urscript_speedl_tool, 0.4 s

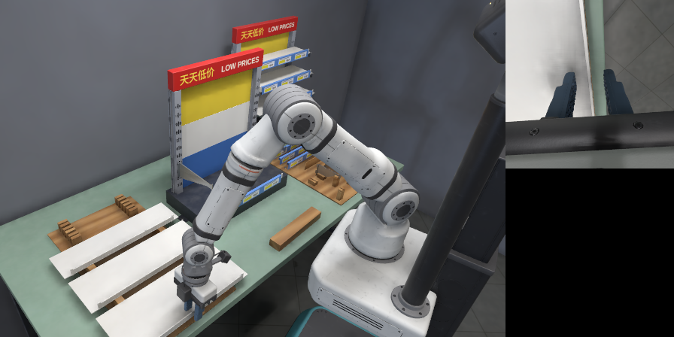R -83 891 630, -5 100 -6, 72 0 -70, 30. Base. Camera 937, 5 57 82, 100 -8 0

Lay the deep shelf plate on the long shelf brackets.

speedl(in_tool([0.010, 0.001, 0.008, -0.01, 0.02, 0.00]), a=5)
rq_move(254)
set_base([0.000, 0.000, 0.000])
